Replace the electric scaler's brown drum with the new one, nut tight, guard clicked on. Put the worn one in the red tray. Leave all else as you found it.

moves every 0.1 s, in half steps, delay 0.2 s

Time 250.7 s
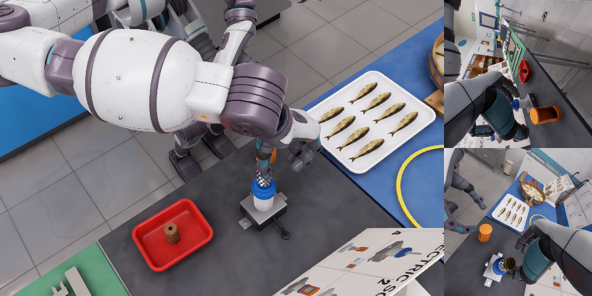C554 R515677370484598489583520553045t516525653i530591654m506590655e399619394 L506683413550571450571500570074t521490653i530395654m505395654e605639500

R510500547500490500500t507503500
R530498538500490500500t506507500
R543500517499492502500t503510499
R545502496501490503500t498511499
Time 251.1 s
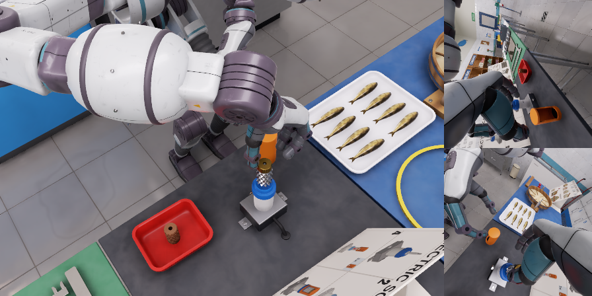C554 R515677378485598488579520558052t526518654i530591654m506590655e398620394 L506683413550570450571500570074t521490653i530395654m505395654e604639499

R534502475502490501500t494509499
R518504460501488498500
R493504458500490500500t491500499
R469502469500490500500t494497500
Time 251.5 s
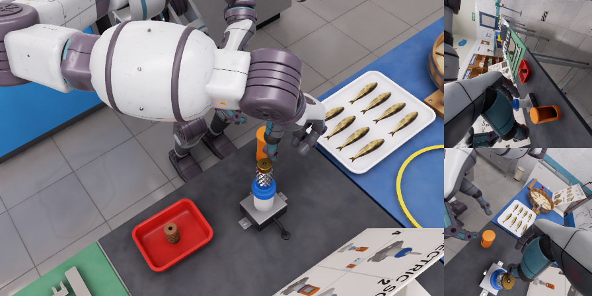C554 R522677375485598487575520563039t525531653i530591654m506590655e406620393 L507683413550571450571500571074t521490653i530395654m505395654e605639500

R458498488498490499500t496493500
R455498504500490500500t499494501
R463500502500490500500t503493501
R474500494500492500500t505497501
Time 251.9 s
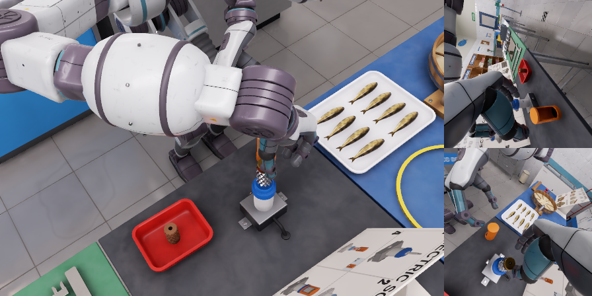C554 R515677371486598486570520569044t515527652i530591654m506590655e402622393 L507683413550571450571500571074t521490653i530395654m505395654e605639500

R488500493t504499500
Rt503501500
hold
hold
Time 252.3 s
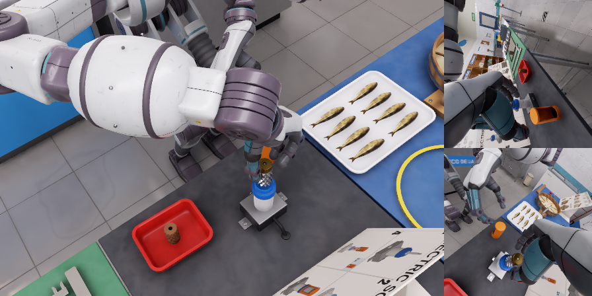C554 R512677370487598485567520571046t521524653i530591654m506590655e399622393 L506683413550571450571500571074t521490653i530395654m505395654e605639500

R498498499503498497500t500501500i500499500m500498500 L503506499t500496500i500503500m500502500
R496496499509498493500t500504500i500496500m500495500 L506514496t500493500i500506500m500505500
R491494494514500486500 L510526491500498500500
R490492494517500483500t500504500i500496500m500495500 L511536489t500495500i500505500m500505500
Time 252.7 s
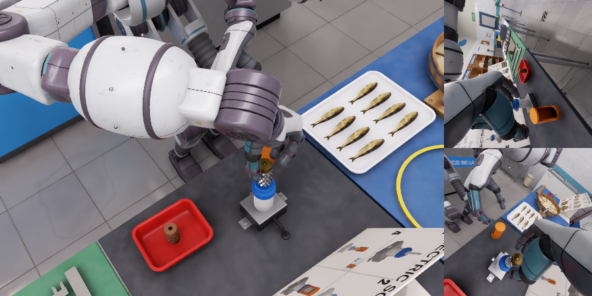C554 R511677370489599488567516572043t521526653i530590654m506588655e399623393 L507684413550571450571500571069t521487653i530397654m505397654e605640500

R491494494517500485500t500504500i500496500m500495500 L513542488500496500500t500496500i500505500m500505500
R495498496513500490500i500496500m500495500 L515542489m500505500e503524499
R499498497507500494500t500504500i500496500m499495500 L515538489500498500500t500497500m500501500
Rt500504500i500496500m499495500 L513536490t501485498i500509499m501504499
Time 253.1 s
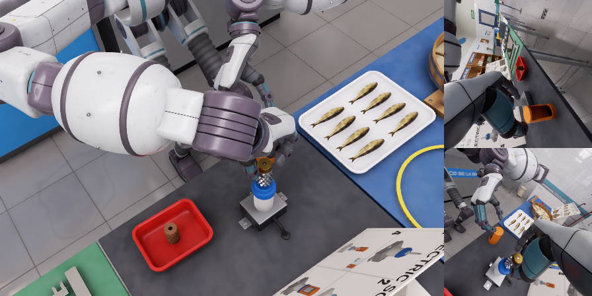C554 R510676370499600499568502573032t522531653i530584654m506582655e395628392 L510692410551571451569500572057t521481653i530403654m505403654e606646499

Rt500504500i500496500m500495500 L510534491t500499500i500501500m500501500
Rt500504500i500496500m500495500 L509530493t500494500i500505500m500504500
Rt500504500i500496500m500495500 L509530493t499507501i500496501m500499501
Rt500504500i500496500m500495500 L507530492
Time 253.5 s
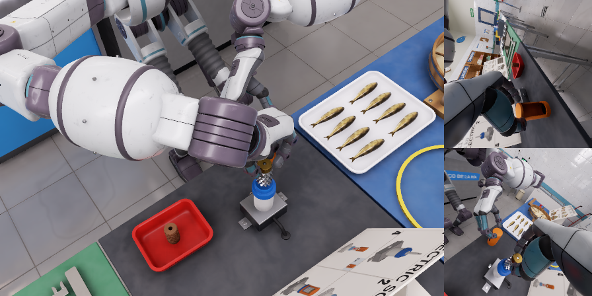C554 R510675370500600500568500573023t522535653i530580654m506576655e394629392 L512699408551571451569500572048t522475653i530408654m506406654e607651499

Rt500499500i500501500m500495500 L507522494e498506499
R500500500500506500500t500508498i500496499m500497499 L503514497t500502500e498500499
R500500500500528500500t502525492i500484495m501493496 L503506499e498504499
R500500500500554500500t503534487i500479492m501490494 L500504500
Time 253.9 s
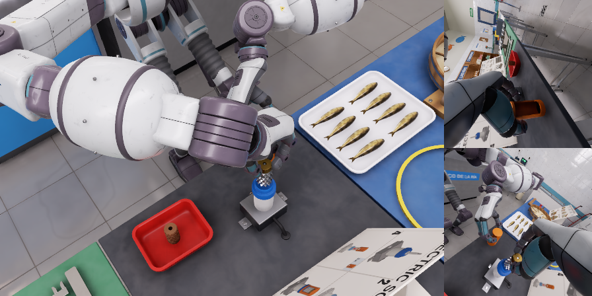C554 R511675370500600500571500571018t522536653i530577654m505572655e394629392 L513704407551571451569500572054t521479653i530405655m506405655e607653500

R499500502500568500500t504535487i499479492
R499498502501572498500t507538484i499477491m501487494
R499498502499572497500t510541482i498475490m501485493
R502498501499572497500t513543480i499475489m501483492
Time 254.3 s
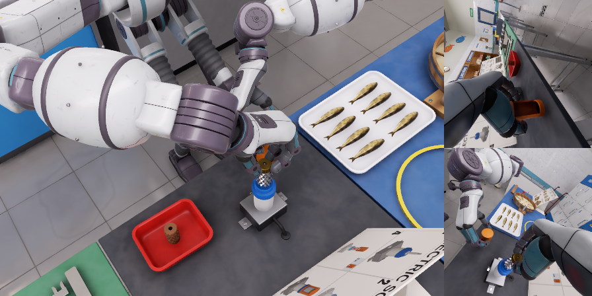C554 R510675370500600500595500531015t515539652i531574654m506574655e384627396 L513704407551571451569500572054t521479653i530405655m506405655e607654500

R503498499498572499500t516543480m501482491e461470528
R501498496500572500500
R503498499500572500500
R503498499498568499500t520541481m500481490
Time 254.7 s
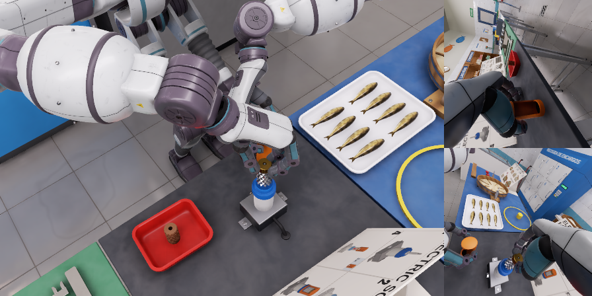C554 R510676370500600500599500487011t512541651i534572653m506574655e375621402 L513704407551571451569500572054t521479653i530405655m506405655e607654500

R503496499497544501500
R503496497499520502500t521541480i495480490
hold
Rt522542480
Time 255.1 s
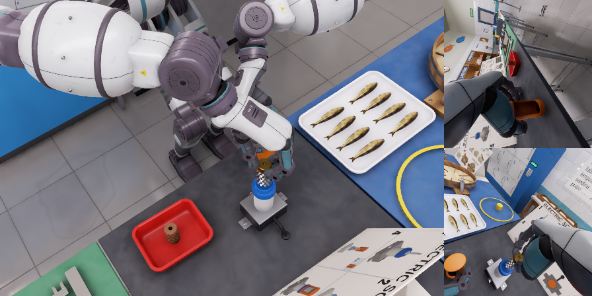C554 R510676370500600500590500457010t513541651i534570653m503574655e375614406 L513704407551571451569500572054t521479653i530405655m506405655e607654500

R502496494
Rt523542480i495479490
L503500499
L503502497
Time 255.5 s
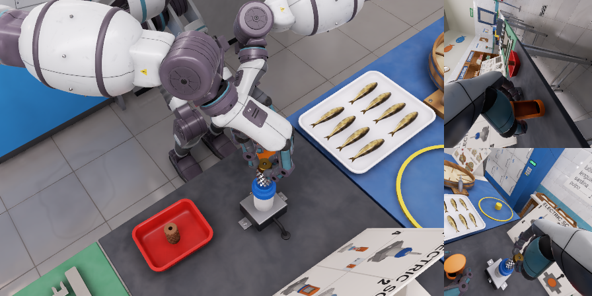C554 R510676371500600500590500457011t515541651i533571653m503574655e375614406 L513704407551571451569500572054t521479653i530405655m506405655e607654500

hold
R499496487497504501500t504538481i500478489m505482491
Rt493522488i502476489m504482492
Rt492518491
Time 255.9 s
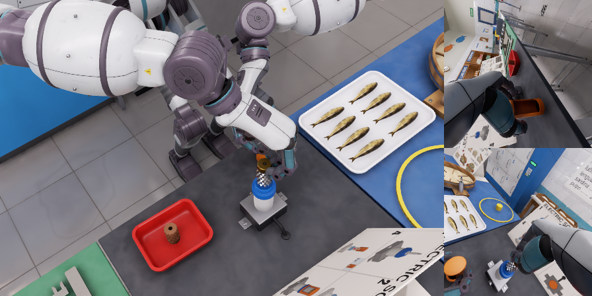C554 R512676370500600500590500457000t536563644i526570652m505567652e376613405 L515705406551571451569500572054t521479653i530405655m506405655e608654500

Rt492513495i501479492m501491496 Lt500496500i500504500m500504500
Rt489491504i498496498m500507500 L497496501t500495500i500506500m500505500
Rt487464509i500517501m499521501 L497496501t500495500m500506500
Rt485455508i501524501m499527501 Lt500496500i500506500m500506500
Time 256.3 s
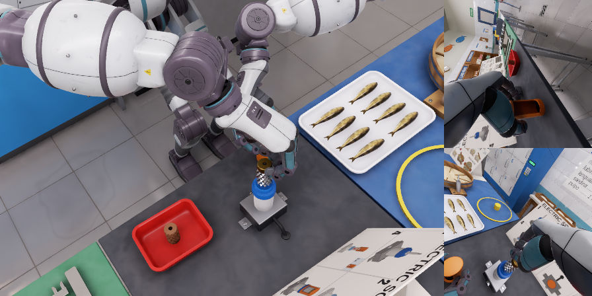C554 R512675370500600500590499456000t537564645i529572654m507569653e376613405 L514704407551571451569500572048t521476653i530408655m506408655e607654500

R490494498t483449508i500523501m499525501 Lt500496500i500506500m500506500
R489494496t481453502i499513500m500513500 Lt500501500i500501500m500506500
R497478497t493484500 Lt501494499i500505499m500502499
R502460501t500501500 Lt502480496i500513497m500505498
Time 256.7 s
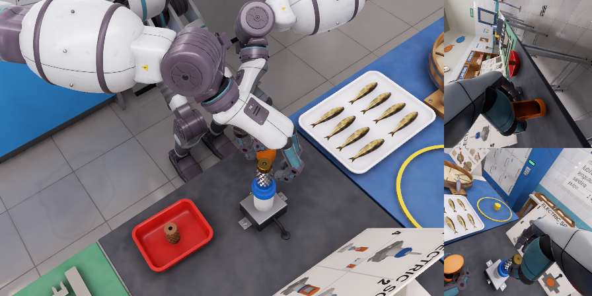C554 R510674370500600499590500456062t521515653i530597655m505598654e375613406 L513704407551571451569500572042t521475654i530412655m506414655e607654500

R496450500t504509501 Lt503467491i499520494m500508496
R479450498t503508501 Lt503464489i499523493m500511496
R454454491 L498496499t503464489i499524493m500512496
R425460483e440534515 L498492499
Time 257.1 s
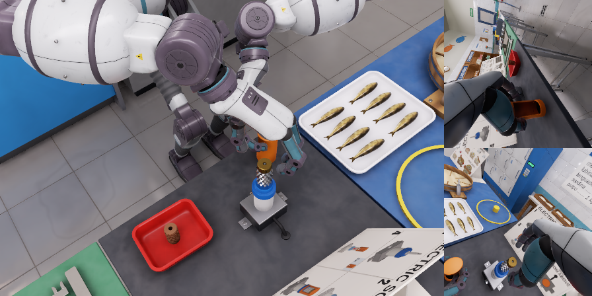C554 R509665370500600499590500456062t521516653i530598654m506598654e374611408 L514704407551571451569500572039t521473653i530413655m506414654e607654500

R403466479 L498480499
R390472478 L497464497
R388472478 L494446489
R387472477 L492432477e485450490
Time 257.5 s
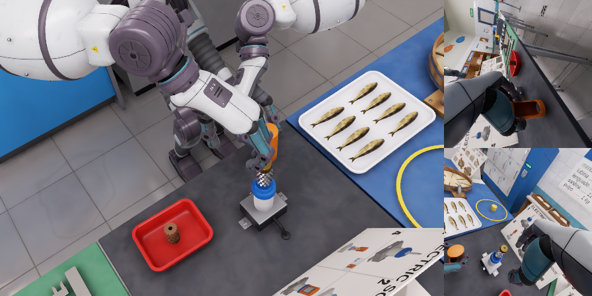C554 R491658366501600499590499456060t521518653i530598654m506598654e360619412 L514700406551571451569500572038t521473653i530413655m505414654e607651500

R389472476 L488422465e477444482
R393472477e471532514 L483412457e474440479
R409478481e461550517 L480410451e470446478
R432482486 L481406450500502500500e468448477
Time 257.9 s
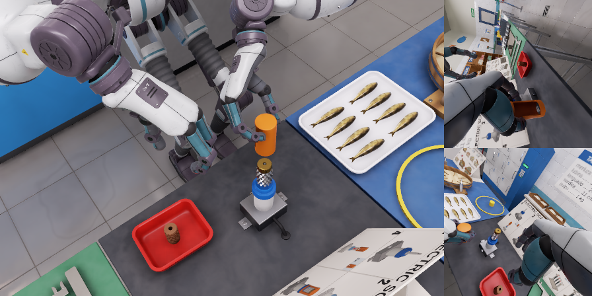C554 R466651361500600499590500456060t521518653i530598654m506598654e346631417 L510682399551571451569500572038t521473653i530413655m505414654e603641497

R460492493 L481410450e466448478
R486494497 L481406450498502499500e467448481
R498500499 L485414451e464458477
L491420447e468466479
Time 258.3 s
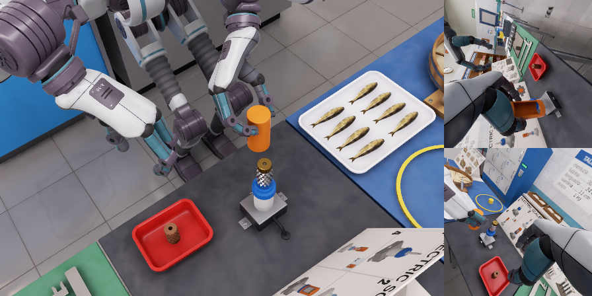C554 R459649359500600499590500456060t521518653i530598654m506598654e342637419 L507663388551571451570500571038t521473653i530413655m505414654e596630492

L502440441e473478481
L516464433497502501500e481492484
L524486439
L525498454
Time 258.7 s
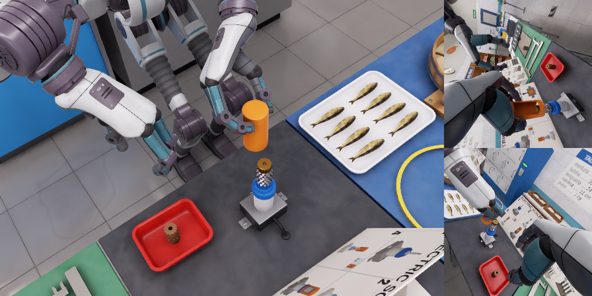C554 R459649359500600499590500456060t521518653i530598654m506598654e342637419 L507653378550571451570500571038t521473653i530413655m505414654e590625488

L515502474
L506502490
L501500498
hold
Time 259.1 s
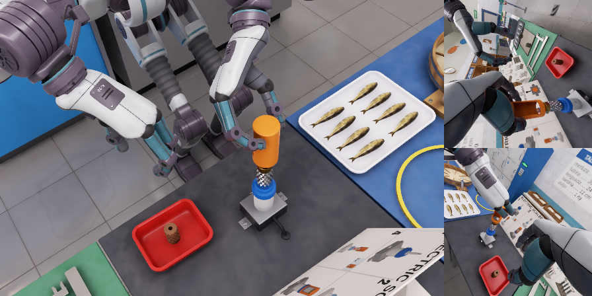C554 R459649359500600499590500456060t521518653i530598654m506598654e342637419 L510653371550571450571500571038t521473653i530413655m505414654e589626487

hold
hold
L500502500502500501500
L498506499
L499510497502500501500
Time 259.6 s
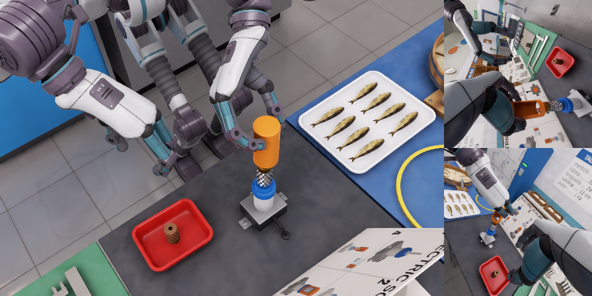C554 R459649359500600499590500456060t521518653i530598654m506598654e342637419 L510653371550571450571500571038t521473653i530413655m505414654e589627487

L499516497502500501500
L501520498
L500532500502500501500
L500540500
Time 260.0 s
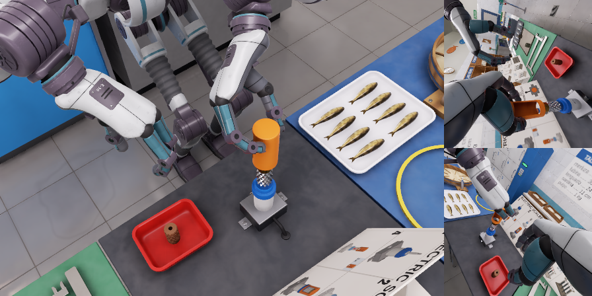C554 R459649359500600499590500456060t521518653i530598654m506598654e342637419 L510656371550572451571500571038t521473653i530413655m505414654e589628486

L500546500e507520498
L500548500e503516497
L500546500
L500544500
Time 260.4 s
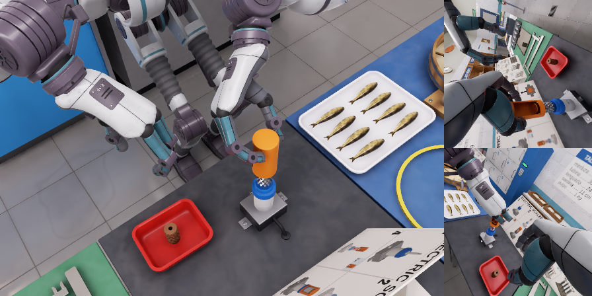C554 R459649359500600499590500456060t521518653i530598654m506598654e342637419 L510664370549572451571499571038t521473653i530413655m505414654e590632485

L500538500
L500530500
L500524500
L500522500
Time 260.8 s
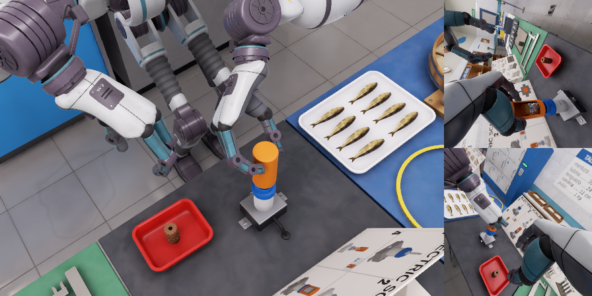C554 R459649359500600499590500456060t521518653i530598654m506598654e342637419 L510672370549572451571500571038t521473653i530413655m505414654e591637484

L499520502
L499520502
L500518500
L500522500
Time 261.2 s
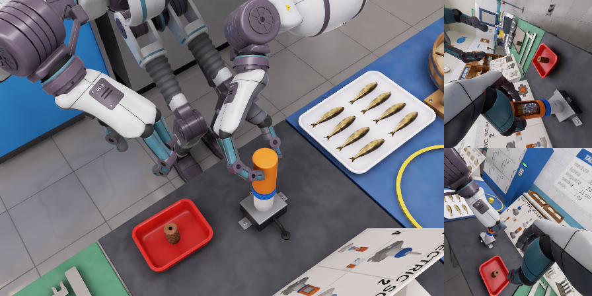C554 R459649359500600499590500456060t521518653i530598654m506598654e342637419 L510677370549572451571500571038t521472653i530413655m505414654e592640484

L500524500
L503524499
L503524499
Le500498500
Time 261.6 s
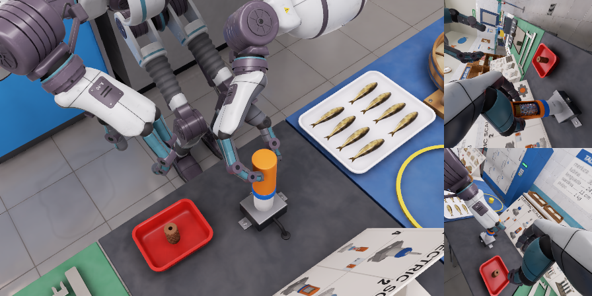C554 R459649360500600499590500456060t521518653i530598654m506598654e342637419 L510678370549571450571501571038t518472653i529413655m504414654e592641484

L503522499
hold
hold
L503520499
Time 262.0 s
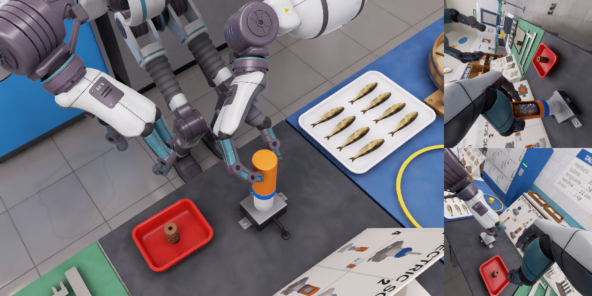C554 R459649360500600499590500456060t521518653i530598654m506598654e342637419 L510678371549571450570501571038t518472653i529413655m504414654e592640484

L503518499
L503512499
L503506499
L503502499
L502496501
L502494501
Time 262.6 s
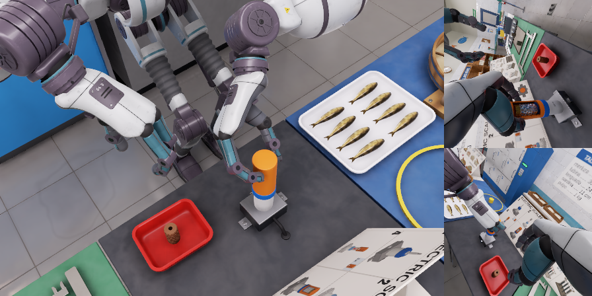C554 R459649359500600499590500456060t521518653i530598654m506598654e342637419 L510677370549572451571500571038t519472653i529413655m505414654e592639484

L502494501
L502494501501500498500
hold
hold
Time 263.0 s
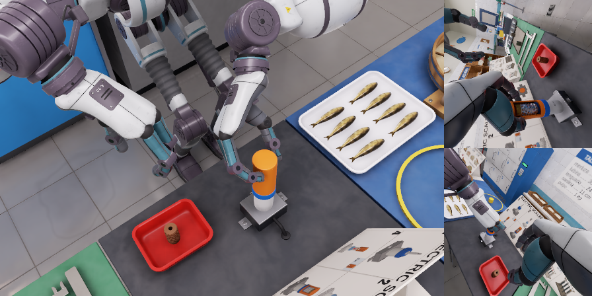C554 R459649359500600499590500456060t521518653i530598654m506598654e342637419 L510677370549572451571500571038t520472653i530413655m505414654e592639484

L501498503t502474493i500519495m501509497
L501500503t500491499i500506499m500503500
Lt500501500i500499500m500499500
hold
Lt500501500
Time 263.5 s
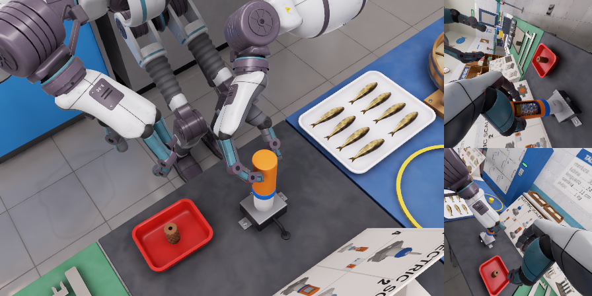C554 R459649359500600499590500456060t521518653i530598654m506598654e342637419 L510677370549572451571499570042t520474653i530411655m505412655e592639484

Li500500499m500500499
L497494503t500503500i500498500m500498500
L493488506t500505500i500494500m500494500
L486476514t501508500i500491500m501489500
L482466519t501509500i500490500m501488500
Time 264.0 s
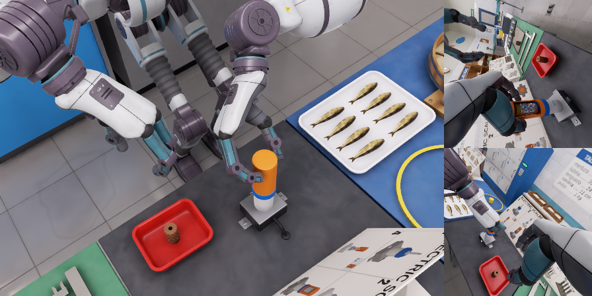C554 R459649359500600499590500456060t521518653i530598654m506598654e342637419 L510676371550572451571499571045t520475653i530409655m505410654e592638484

L479460522t501510500i500490500m501489500
L477460521t500511500i500490500m500491500
L473458524e490466503
L469456529e488460504
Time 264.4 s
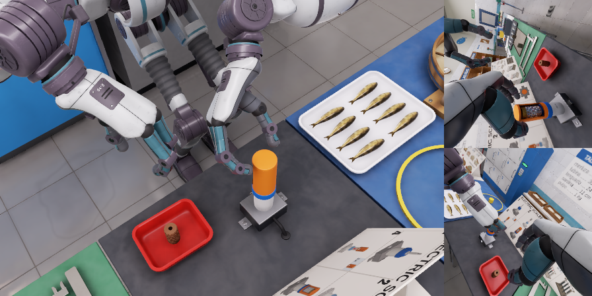C554 R459649359500600499590500456060t521518653i530598654m506598654e342637419 L506669375550572451571499571069t521486653i530397655m506397655e590634484

L464452537
L457454543m500499500
L455452544
L455456543
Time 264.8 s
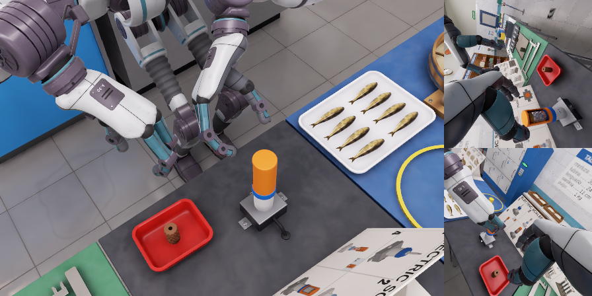C554 R459649359500600499590500456060t521518653i530598654m506598654e342637419 L498659382550572451571499571080t521492653i530392655m506392654e587626485

L466466532
L477478521e488474502
L490492509502500501500
L497496503
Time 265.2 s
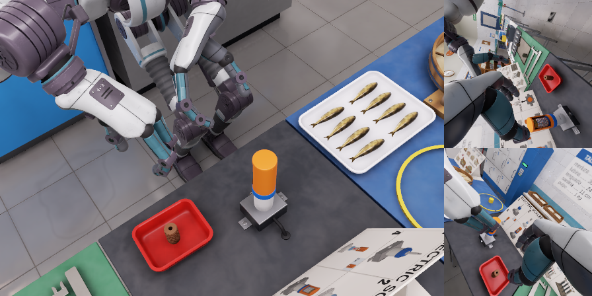C554 R459649359500600499590500456060t521518653i530598654m506598654e342637419 L491652389550572451571499571081t521493653i530392655m506392654e584620485

hold
hold
hold
hold
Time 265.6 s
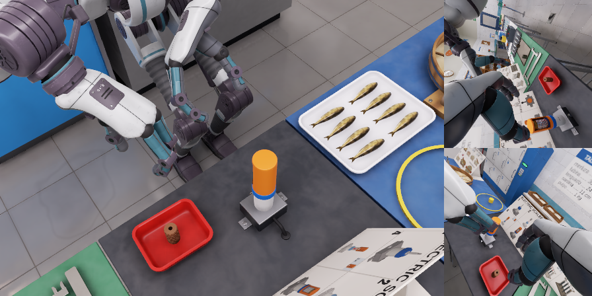C554 R459649359500600499590500456060t521518653i530598654m506598654e342637419 L490651390549572451571499571081t521493653i530392655m506392654e584619485

hold
hold
hold
hold
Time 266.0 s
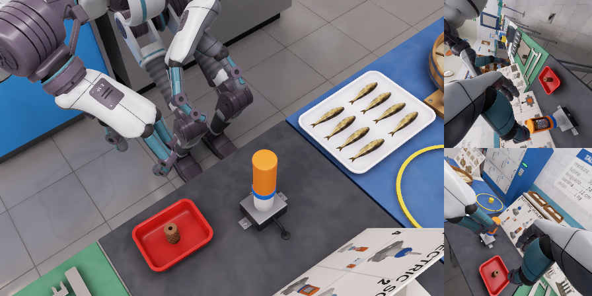C554 R459649359500600499590500456060t521518653i530598654m506598654e342637419 L490651390549572451571499571081t521493653i530392655m506392654e584619485

hold
hold
hold
hold
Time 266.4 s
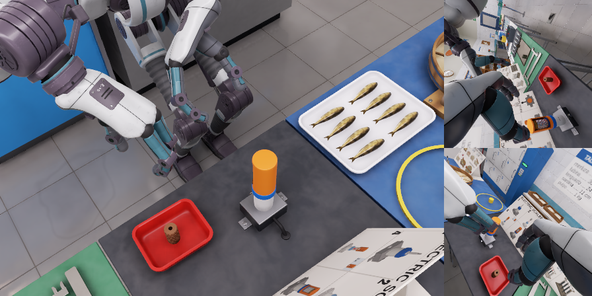C554 R459649359500600499590500456060t521518653i530598654m506598654e342637419 L490651390549572451571499571081t521493653i530392655m506392654e584619485

done
